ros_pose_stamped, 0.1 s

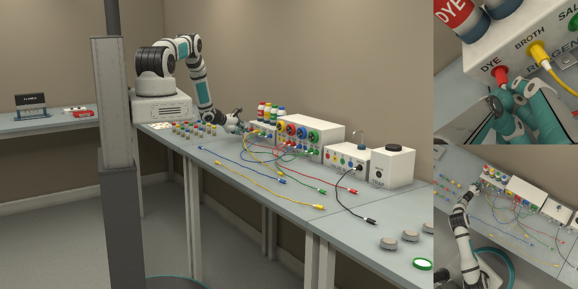R 580 551 49, 87 19 -45, -43 -11 -89, 20, tips 0 30 90, 9 2 146, -4 -9 128, 7 -12 110, -9 1 146. Base. Camera -125 -1477 578, 25 93 -27, 96 -27 -3
pose: {position: {x: 0.5796, y: 0.5510, z: 0.0487}, orientation: {x: -0.667, y: 0.528, z: -0.333, w: 0.406}}
gripper: {position: 0.0204}
thumb: {thumb_x: 0.0000, thumb_y: 0.0302, thumb_z: 0.0903}
index: {index_x: 0.0086, index_y: 0.0021, index_z: 0.1459}
middle: {middle_x: -0.0035, middle_y: -0.0094, middle_z: 0.1277}
ring: {ring_x: 0.0073, ring_y: -0.0124, ring_z: 0.1099}
little: {little_x: -0.0089, little_y: 0.0012, little_z: 0.1458}
base: {forward: 0.0000, left: 0.0000, turn_left: 0.000}

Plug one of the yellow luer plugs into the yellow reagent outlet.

pose: {position: {x: 0.5785, y: 0.5505, z: 0.0491}, orientation: {x: -0.688, y: 0.542, z: -0.309, w: 0.371}}
gripper: {position: 0.0237}
thumb: {thumb_x: 0.0000, thumb_y: 0.0274, thumb_z: 0.0983}
index: {index_x: 0.0077, index_y: -0.0015, index_z: 0.1461}
middle: {middle_x: -0.0085, middle_y: -0.0115, middle_z: 0.1226}
ring: {ring_x: 0.0103, ring_y: -0.0137, ring_z: 0.1040}
little: {little_x: -0.0089, little_y: -0.0030, little_z: 0.1468}
base: {forward: 0.0002, left: 0.0001, turn_left: 0.000}
